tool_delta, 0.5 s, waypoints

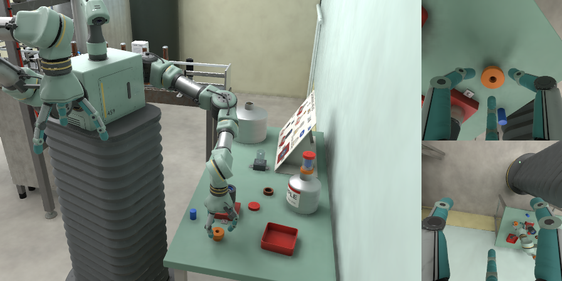R -326 398 793, 0 100 0, 54 0 84, 142, tips 0 -82 147, 71 41 147, -71 41 147. L 35 872 1028, 0 100 0, -54 0 -84, 67, tips 0 42 147, 36 -21 146, -36 -21 146. Base. Camera 1680, 1 46 89, 100 -1 0

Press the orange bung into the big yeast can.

R500500500500500500500 L501502513500500500498t500497500i498501500m502501500 B500500500
